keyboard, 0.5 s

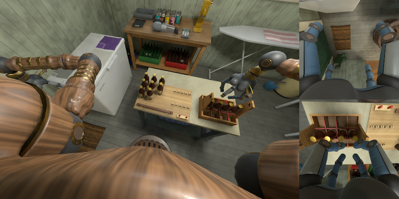R 541 604 362, -4 100 -1, -50 -1 86, 42, tips 0 -31 179, 31 0 179, 0 31 179, -31 0 178. L -739 645 382, 0 100 -1, 90 0 44, 195, tips 0 110 179, 110 0 179, 0 -110 179, -110 0 179. Base. Camera 881, 0 89 46, 100 0 0

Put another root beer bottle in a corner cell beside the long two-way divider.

R> a97 w59 k1 j2 x1
